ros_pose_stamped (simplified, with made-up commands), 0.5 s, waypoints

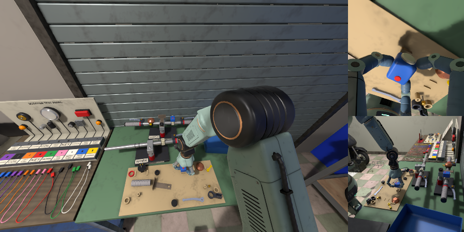R 391 135 55, 0 0 -100, 7 -100 0, 41, tips 0 -31 138, 24 14 132, -24 13 133. Base. Camera 57 207 740, 77 -2 -64, -3 -100 0
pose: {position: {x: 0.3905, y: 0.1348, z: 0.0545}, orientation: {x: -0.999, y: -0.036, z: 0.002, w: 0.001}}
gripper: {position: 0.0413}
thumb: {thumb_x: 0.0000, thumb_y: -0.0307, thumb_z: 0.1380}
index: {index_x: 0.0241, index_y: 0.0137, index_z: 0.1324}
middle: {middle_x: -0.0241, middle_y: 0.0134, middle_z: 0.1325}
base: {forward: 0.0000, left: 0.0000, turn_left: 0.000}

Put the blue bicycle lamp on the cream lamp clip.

pose: {position: {x: 0.4762, y: 0.2056, z: 0.1469}, orientation: {x: -0.999, y: -0.047, z: 0.002, w: 0.001}}
gripper: {position: 0.0263}
thumb: {thumb_x: 0.0000, thumb_y: -0.0197, thumb_z: 0.1332}
index: {index_x: 0.0121, index_y: 0.0067, index_z: 0.1264}
middle: {middle_x: -0.0131, middle_y: 0.0063, middle_z: 0.1275}
